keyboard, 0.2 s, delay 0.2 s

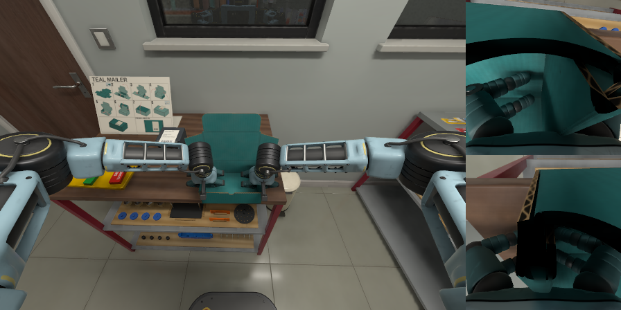R 97 539 370, 1 95 30, -100 0 1, 26, tips 19 -21 109, 19 21 109, -19 21 109, -19 -21 109. L -102 538 373, -6 95 30, -100 -5 -6, 29, tips 19 21 109, 19 -24 111, -19 -21 109, -19 21 109. Base. Head 0 46. Camera 1293, 0 72 70, 100 0 0

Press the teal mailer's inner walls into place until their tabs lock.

R> w1 L> d1 r42 s8 k1 e2 l2 z6 index 0 5 -3
